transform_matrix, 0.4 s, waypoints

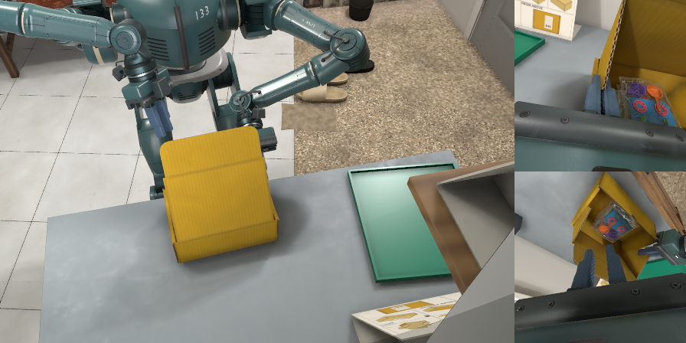R 431 -88 1033, 44 14 -89, -74 61 -27, 18. L 499 121 874, 96 -1 -28, -1 -100 -2, 2. Base. Camera 1205 -64 1824, -60 15 -79, 25 97 -1
right matrix: -0.504 -0.742 0.442 0.431 -0.778 0.613 0.141 -0.088 -0.375 -0.273 -0.886 1.033; gripper: 0.018
left matrix: 0.276 -0.013 0.961 0.499 -0.019 -1.000 -0.008 0.121 0.961 -0.015 -0.276 0.874; gripper: 0.002
base: 0.000 0.000 0.000

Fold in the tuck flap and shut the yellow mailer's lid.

right matrix: -0.314 -0.893 0.322 0.451 -0.926 0.363 0.105 -0.060 -0.210 -0.265 -0.941 1.068; gripper: 0.030
left matrix: 0.284 -0.014 0.959 0.499 -0.018 -1.000 -0.009 0.121 0.959 -0.014 -0.284 0.873; gripper: 0.000
